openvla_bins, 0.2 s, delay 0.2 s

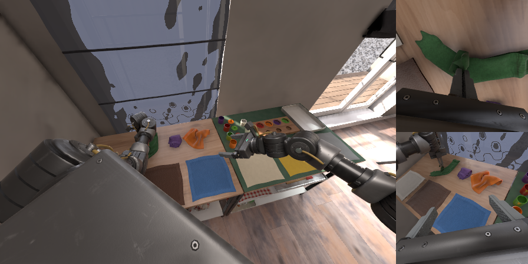R 138 60 652, -65 7 76, 57 -62 54, 110. L -333 87 921, -5 74 67, 32 -62 71, 4. Base. Head 34 49. Camera 1534, 0 -66 -75

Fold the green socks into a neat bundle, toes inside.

128 128 128 128 128 128 255 131 130 137 126 120 121 7 128 128 128 128 128
